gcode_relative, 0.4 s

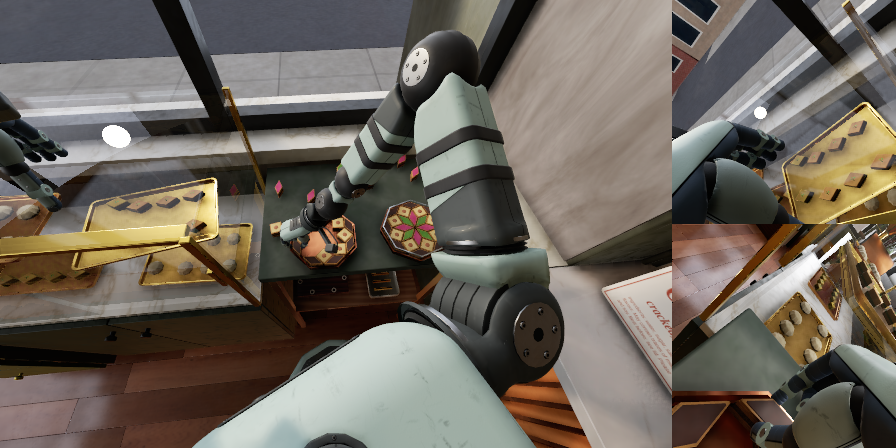R 426 -88 22, 2 1 -100, 46 89 2, 10, tips 13 22 105, 13 54 105, 5 37 58, -8 35 51. L 471 167 393, 0 0 -100, -100 0 0, 81, tips 13 10 103, 18 -89 104, 3 -89 105, -11 -90 102. Base. Head -30 58. Camera 114 -34 616, 46 -26 -85, -50 -87 0

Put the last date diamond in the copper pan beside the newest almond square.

T1 G91 G1 X0.2 Y0.8 Z0.3 A0.0 B0.0 C0.0 S12.6
T1 M100 (thumb) -0.9 -5.0 1.0
T1 M100 (index) -0.9 5.0 1.0
